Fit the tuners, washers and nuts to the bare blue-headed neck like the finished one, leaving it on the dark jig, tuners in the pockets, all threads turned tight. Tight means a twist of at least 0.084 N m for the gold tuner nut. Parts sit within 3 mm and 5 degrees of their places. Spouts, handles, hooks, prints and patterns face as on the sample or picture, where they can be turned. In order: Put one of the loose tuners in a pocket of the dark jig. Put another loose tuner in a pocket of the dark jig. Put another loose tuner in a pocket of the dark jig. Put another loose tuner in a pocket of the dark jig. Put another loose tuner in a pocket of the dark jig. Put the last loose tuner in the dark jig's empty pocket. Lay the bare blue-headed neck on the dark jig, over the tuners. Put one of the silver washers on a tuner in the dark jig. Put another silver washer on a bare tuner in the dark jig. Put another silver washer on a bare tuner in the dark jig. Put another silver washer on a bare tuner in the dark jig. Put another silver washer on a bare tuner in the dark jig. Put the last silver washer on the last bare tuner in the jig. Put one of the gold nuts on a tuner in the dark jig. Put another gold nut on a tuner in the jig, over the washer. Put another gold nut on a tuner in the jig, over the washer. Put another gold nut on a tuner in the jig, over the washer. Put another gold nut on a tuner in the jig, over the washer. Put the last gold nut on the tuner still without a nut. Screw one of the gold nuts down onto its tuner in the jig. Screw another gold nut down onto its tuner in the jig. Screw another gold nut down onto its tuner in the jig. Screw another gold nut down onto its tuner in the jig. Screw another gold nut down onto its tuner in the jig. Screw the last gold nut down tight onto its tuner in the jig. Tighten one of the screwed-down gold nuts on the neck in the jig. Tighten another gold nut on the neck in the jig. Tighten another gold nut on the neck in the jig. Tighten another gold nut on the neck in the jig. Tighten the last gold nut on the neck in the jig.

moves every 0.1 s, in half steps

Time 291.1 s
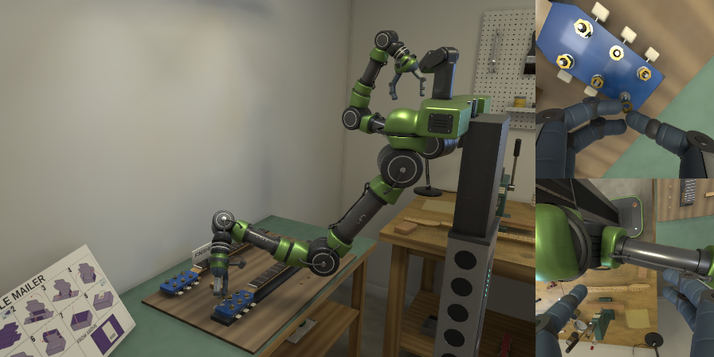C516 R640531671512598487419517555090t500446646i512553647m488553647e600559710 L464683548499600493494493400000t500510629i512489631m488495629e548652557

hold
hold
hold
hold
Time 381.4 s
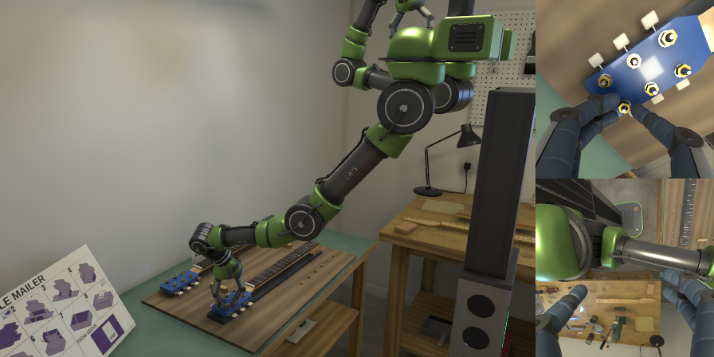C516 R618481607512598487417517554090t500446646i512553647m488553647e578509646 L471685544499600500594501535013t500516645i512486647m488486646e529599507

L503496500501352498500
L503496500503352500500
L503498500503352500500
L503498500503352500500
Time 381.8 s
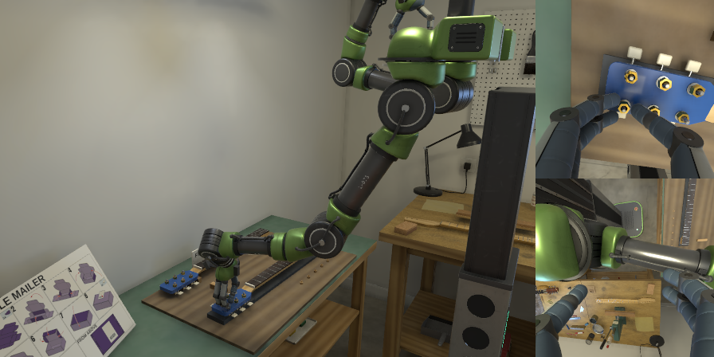C516 R618481607512598487417517554090t500446646i512553647m488553647e578509646 L470685544500600499540501592013t500516645i512486647m488486646e541608499

L503498500503352500500
L503500500502352501500
L502502501502354501500t500496500i500504500m500504500
L500502500500360503500t500495500i500505500
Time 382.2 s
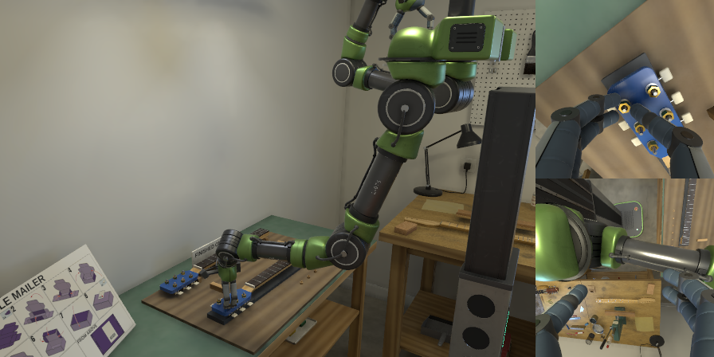C516 R618481607512598487417517554090t500446646i512553647m488553647e578509646 L470685544501600499461501592009t500514646i512488647m488487647e554613495

L500502500502368504500t500495500i500505500m500505500
L499502502502396504500t500501500i500505500m500505500
L500502500503434502500i500505500m500505500
Lt500496499i500501500m500501500
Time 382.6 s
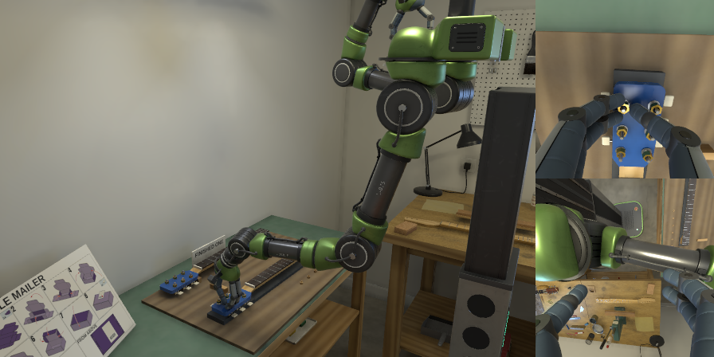C516 R619481608512598487417517554090t500446646i512553647m488553647e578509646 L470685544500600500420500560005t500514646i512492647m488492647e561615495

L500500500t500492498i500503498m500502498
Lt500491497i500504497m500504497
Lt500494497
Lt500494498i500506498m500505499
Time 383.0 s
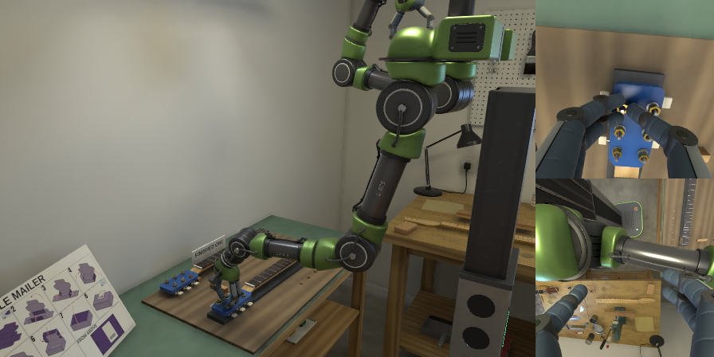C516 R618481608512598487417517554090t500446646i512553647m488553647e578509646 L470686544500600501418499557001t500510645i512492646m488492645e561615495

L504500498500510500500m500504499
L504500498500526500500
L504500498500546500500
L503500500500566500500
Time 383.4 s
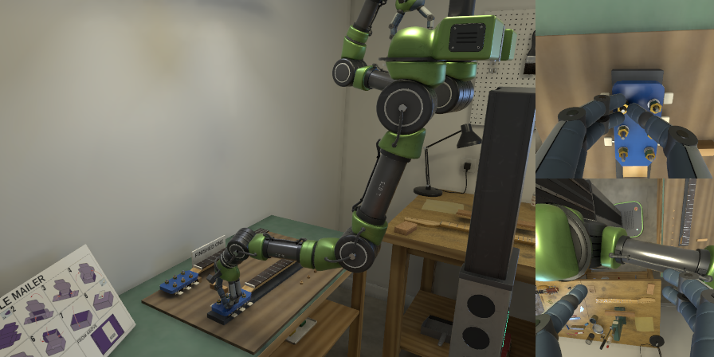C516 R618481607512598487417517554090t500446646i512553647m488553647e578509646 L470685544500600500427500569001t500511645i512493646m488493646e560615494

L503502500500586500500
L503502500500606500500
L504500498500626500500
L504500498502642501500
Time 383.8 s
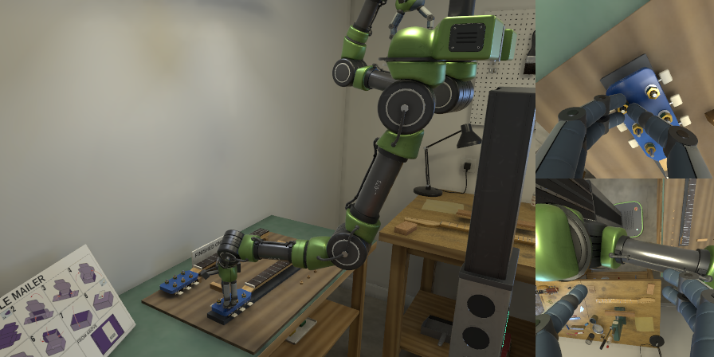C516 R618481608512598487417517554090t500446646i512553647m488553647e578509646 L470686544500600499476501597001t500511646i512493646m488493646e555613495

L504500498503654500500
L504500498503660500500t500493497m500502499
L504500498501662498500
L504500498500664497500
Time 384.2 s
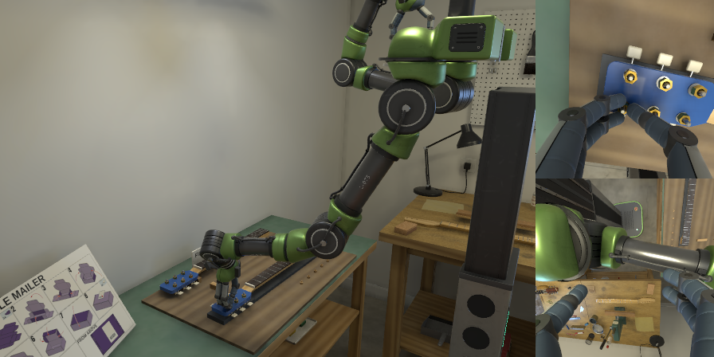C516 R619481608512598487417517554090t500446646i512553647m488553647e578509646 L471686544499600500557501582001t500511645i512493646m488493646e541608499

L502500497500664497500
L504498495500664497500
L504498495498664496500
L504498495498664496500
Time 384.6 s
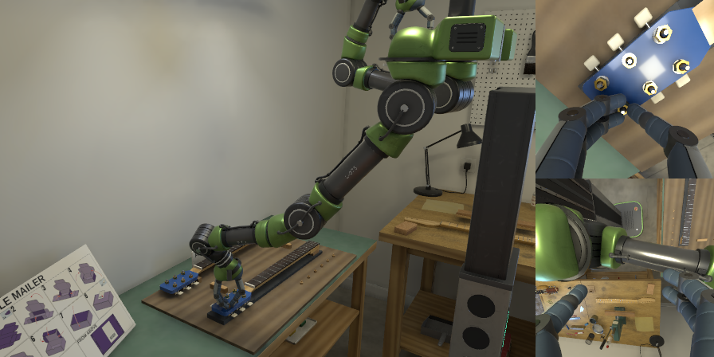C516 R618481608512598487417517554090t500446646i512553647m488553647e578509646 L471686544499600501600501507001t500511645i512493646m488493645e528598508

L501498496497664498500
L501498496497664498500
L501498496497664500500
L501498496497664500500
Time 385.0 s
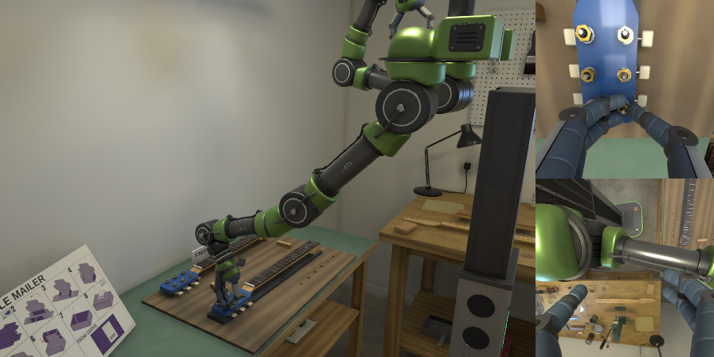C516 R618481607512598487417517554090t500446646i512553647m488553647e578509646 L471686543500600501569501428001t500511645i512493646m488493645e526594515

L501498496497664500500
L500498497496664502500
L500500497496664502500i500504498m500501500
L500500497498664503500
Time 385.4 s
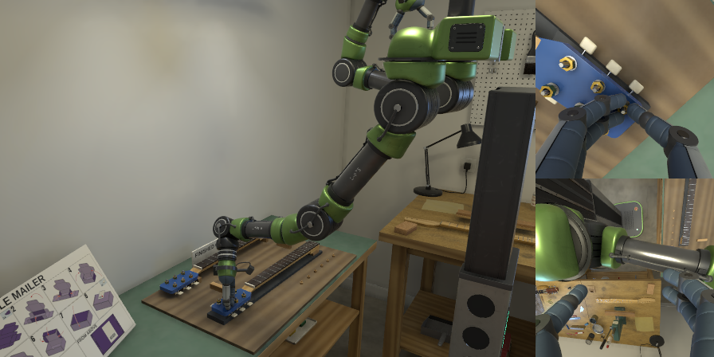C516 R618481607512598487417517554090t500446646i512553647m488553647e578509646 L470686543501600501489501401001t500511645i512493646m488493646e538602514

L498500499498664503500
L500498500499664504500
L500498500499664504500
L500498500499664504500
